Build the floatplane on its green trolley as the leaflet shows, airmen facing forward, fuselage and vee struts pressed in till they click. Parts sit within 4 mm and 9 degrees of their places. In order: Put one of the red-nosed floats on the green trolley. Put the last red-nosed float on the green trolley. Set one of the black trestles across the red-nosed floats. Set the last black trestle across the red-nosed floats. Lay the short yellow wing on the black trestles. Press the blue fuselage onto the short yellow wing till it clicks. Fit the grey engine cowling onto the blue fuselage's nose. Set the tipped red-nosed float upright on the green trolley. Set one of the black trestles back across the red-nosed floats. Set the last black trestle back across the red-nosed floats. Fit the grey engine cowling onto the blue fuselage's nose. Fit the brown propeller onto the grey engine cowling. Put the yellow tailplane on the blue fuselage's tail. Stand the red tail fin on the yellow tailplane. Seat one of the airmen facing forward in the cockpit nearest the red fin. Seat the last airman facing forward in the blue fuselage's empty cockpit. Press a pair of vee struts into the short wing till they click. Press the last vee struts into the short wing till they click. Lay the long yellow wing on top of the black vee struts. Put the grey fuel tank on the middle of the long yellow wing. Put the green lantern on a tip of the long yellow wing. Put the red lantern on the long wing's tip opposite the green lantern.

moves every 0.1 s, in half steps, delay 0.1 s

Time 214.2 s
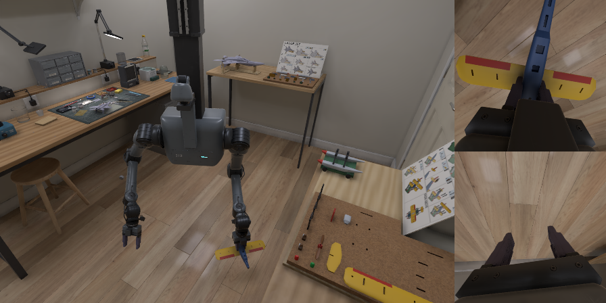C533 R362819489491591459597499477070e353729591 L520820483500600500403500477032e515745571

B513452417
B513451416
B513451416
B514451416
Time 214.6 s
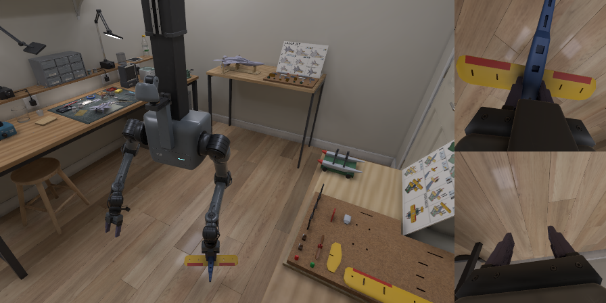C533 R326819513481591462588499453070e344729614 L477820466500600500400500502032e495745553

B514451416
B513451416
B513451416
B513452417
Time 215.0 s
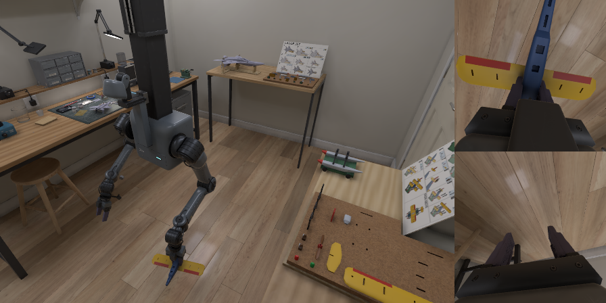C533 R297819546472591469573499432070e342729639 L431820462500600500404500528032e471745541

B513452418
B513453419
B513454422
B513455423
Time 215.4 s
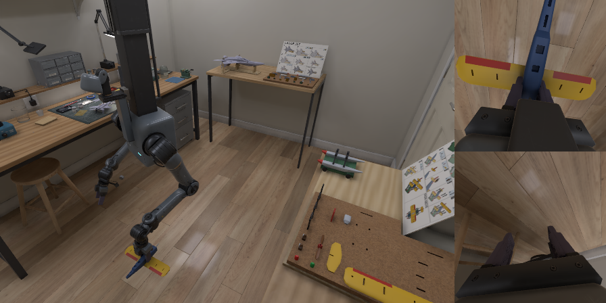C533 R279819585465591477553499415070e345729663 L387820469500600500414500552032e446745535

B512456425
B512458427
B512460430
B511461434
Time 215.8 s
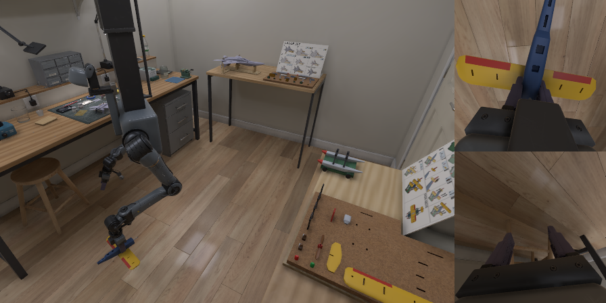C533 R271819623460591486532499405070e354729684 L349820486500600500429500570032e422745536

B511463437
B510465439
B510466442
B509469446
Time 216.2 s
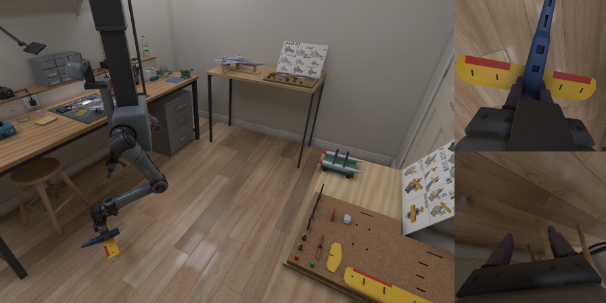C533 R272819660458591495510499401070e368729703 L318820509500600500446500584032e398745543

B509471450
B508474454
B508476459
B507478463
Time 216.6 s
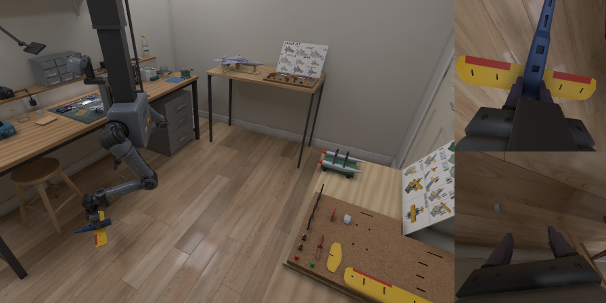C533 R277819683458591501497500400070e376729710 L301820527500600500458500591032e387745548

B506481467
B505484471
B505486476
B504489481
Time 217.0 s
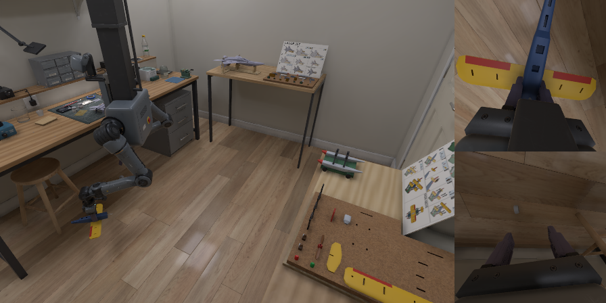C533 R282819700458591505486500401070e384729716 L291820541500600500468500595032e378745554

B503492485
B502494490
B501497495
hold
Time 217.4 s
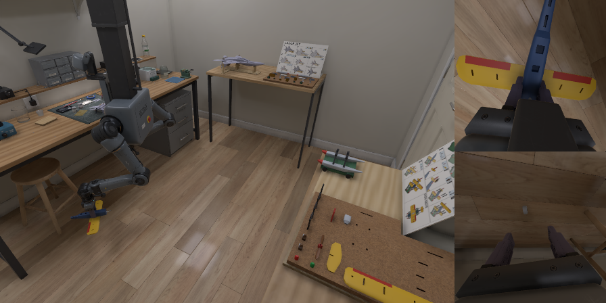C533 R285819707458591507481500402070e387729719 L286820548500600500472500596032e374745557

hold
hold
hold
hold
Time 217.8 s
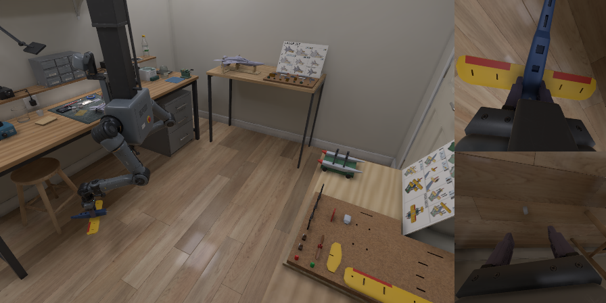C533 R286819706458591507481499402070e388729719 L286820548500600500473500596032e374744557

hold
hold
hold
hold
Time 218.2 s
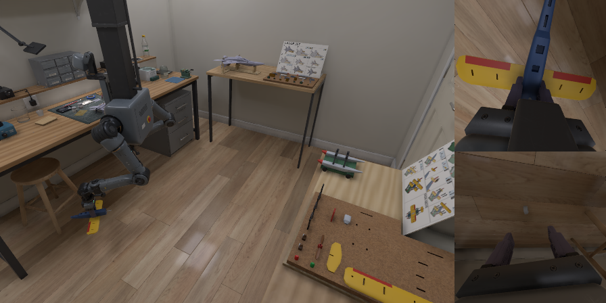C533 R286819707458591508481500402070e388729719 L286820549500600500473500596032e374744557

R492516503500500500466
R485534508
R478548509500502500500
R475558510
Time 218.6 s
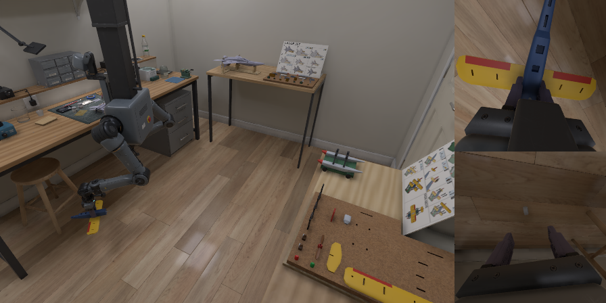C533 R284823708459591508481500402070e385731718 L286820548500600500473500596032e374744557

R472564511500502500500
R471564512
R474562512500502500500
R474562512
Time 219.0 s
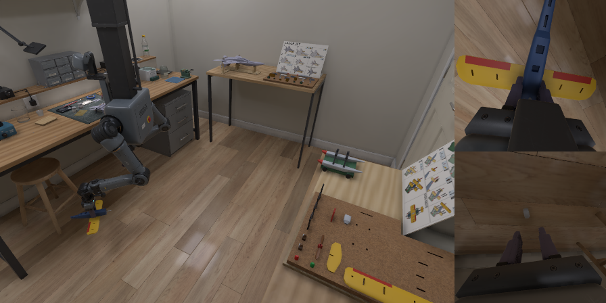C533 R278837710459591508480499402036e376737714 L286820548500600500473500596032e374744557

R474562512500502500500
R473562513500504500500
R472564511
R472562511
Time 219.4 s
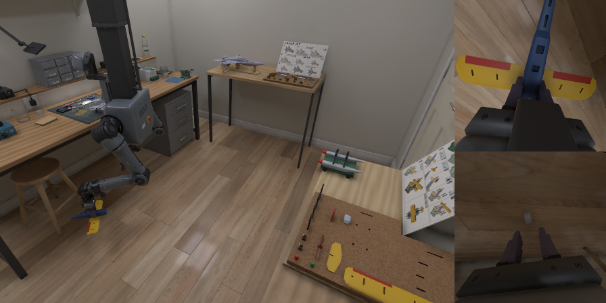C533 R272851713459591509478499403036e365743709 L286820549500600500473500596032e374744557

R477554511500502500500
R481546511
R487532507
R494518504
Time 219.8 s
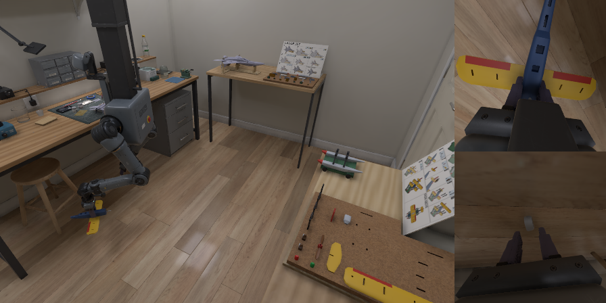C533 R267864715459591509477499403036e351747705 L286820548500600500473500596032e374744557

R499508502
hold
hold
hold
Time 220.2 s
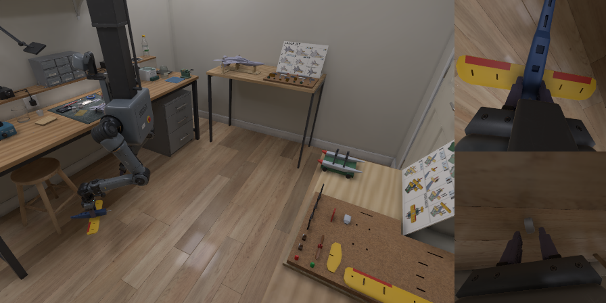C533 R266866716459591509477499403036e347747704 L286820548500600500473500596032e374744557

R495510502
R489520504
R487524503
R487524503502500501500
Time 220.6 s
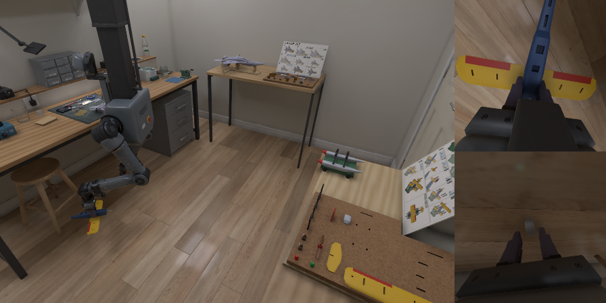C533 R265869716459591509477499403036e343748702 L286820549500600500473500596032e374744557

R487524503
R490524502501498498500
R492520503
R492512503
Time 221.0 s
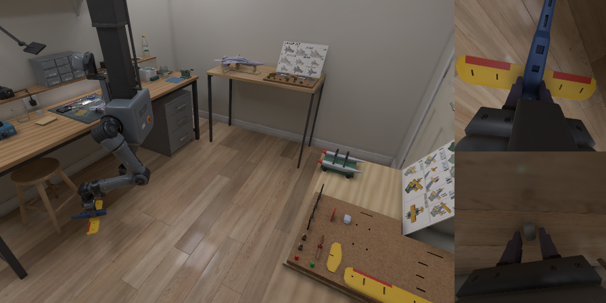C533 R262874717459591510477500403036e332747699 L286820548500600500473500596032e374744557

R496506500
hold
hold
R502500501500500500464
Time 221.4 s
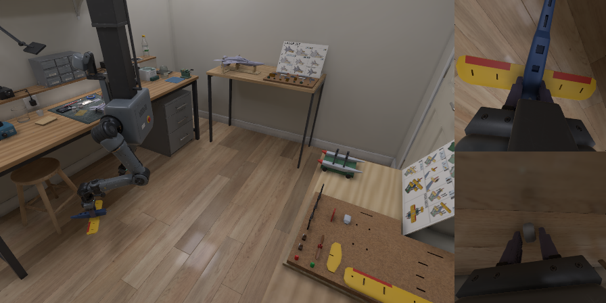C533 R261875717459591510477500403036e325746697 L286820548500600500473500596032e374744557

R500500500
hold
hold
hold
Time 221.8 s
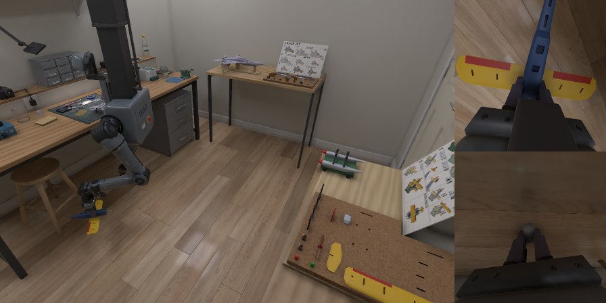C533 R261875717459591510477500403020e325746697 L286820548500600500473500596032e374744557

hold
hold
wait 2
R505488498
R513474497
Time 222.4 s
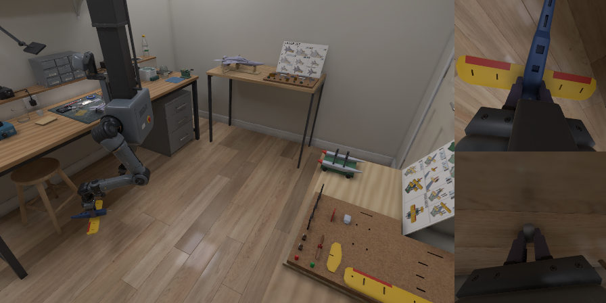C533 R261875717459591510477500403019e325746697 L286820548500600500473500596032e374744557

R521466499
R521462497
R521450490
R523436485
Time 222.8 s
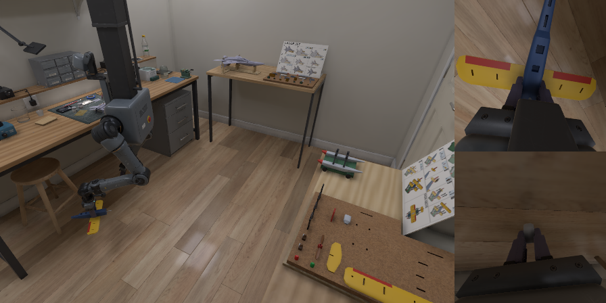C533 R266867716459591510477501403019e343748702 L286820549500600500473500596032e374745557

R526428484e587482533
R529426483e576478532
R530426484
R530428486
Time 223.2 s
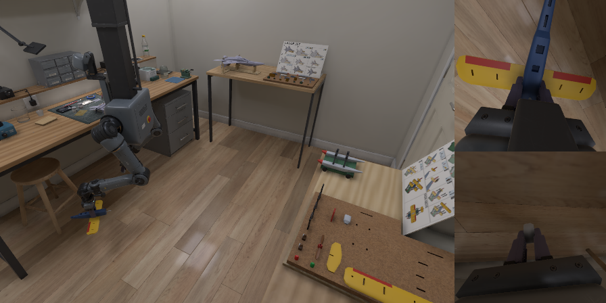C533 R272851712459591510477501403019e362744709 L286820548500600500473500596032e374745557

R526428484
R526426484
R528428485
R527430487
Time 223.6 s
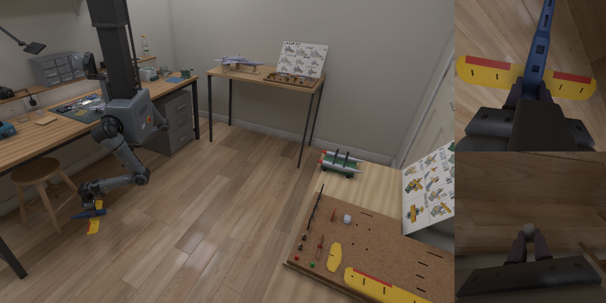C533 R279834709459591510477500403019e376738713 L286820548500600500473500596032e374744557

R524438488
R521448490
R513466493
R505480494
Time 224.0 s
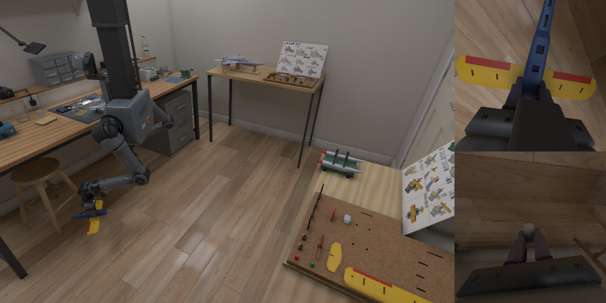C533 R284821706459591510478500403019e385732716 L286820549500600500473500596032e374745557

hold
hold
R500500500
hold
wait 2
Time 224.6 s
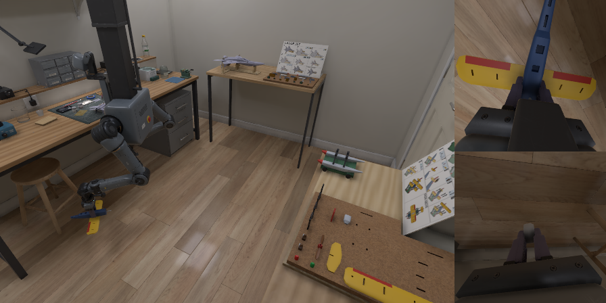C533 R284820706459591510477500403019e387731716 L286820548500600500473500596032e374744557

B499500499
B497499495
B494498489
B490496483
B486495478
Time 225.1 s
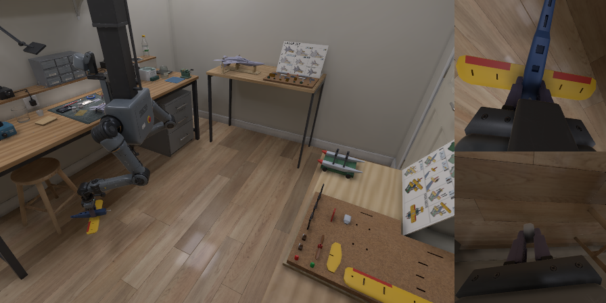C533 R288820708459591511475500403019e393731716 L286819550500600500475500597032e375745557

B483494473
B480494467
B477493462
B474492457
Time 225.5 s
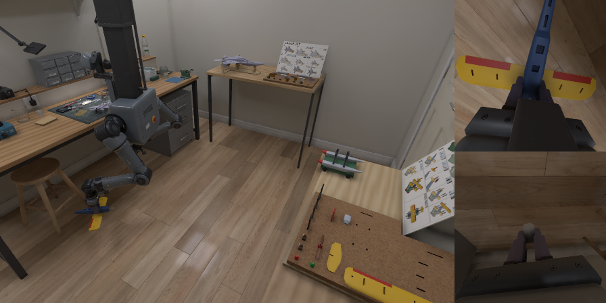C533 R305820716460591514466500406019e412731713 L289820559500600500484500599032e378745557

B472491452
B469490448
B466489444
B463489439
